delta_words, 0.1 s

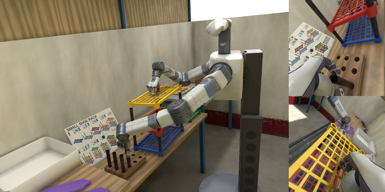R 34 488 1524, 0 100 1, -51 1 -86, 33, tips 15 12 124, 15 75 125, 6 45 63, -10 43 56, -22 42 51. L -168 709 1163, 0 100 1, 17 1 -98, 34, tips 15 -22 124, 24 -71 125, 7 -72 125, -10 -40 66, -22 -40 59. Base. Camera 848, -3 30 95, 100 10 0

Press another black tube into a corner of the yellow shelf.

R away 1 close 15t501517498i502484498m500500500r500500500l501499500 L right 0 open 1t500500500i500500500m500500500r500500500l500500500 B500500500
